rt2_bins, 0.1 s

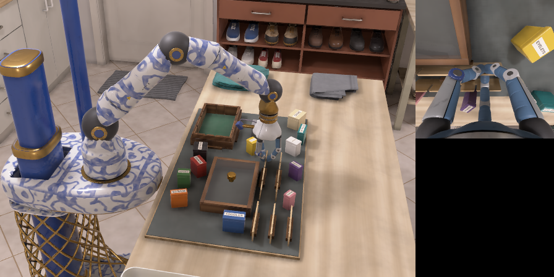R 561 161 51, 0 1 -100, 50 87 1, 0, tips 0 -7 145, 5 2 145, -9 6 147. Base. Camera 640 -1230 1038, -16 82 -55, 98 20 0

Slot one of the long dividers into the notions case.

0 128 128 131 128 128 128 213 128 128 128 128 128 128 127 128 129 128 128 128
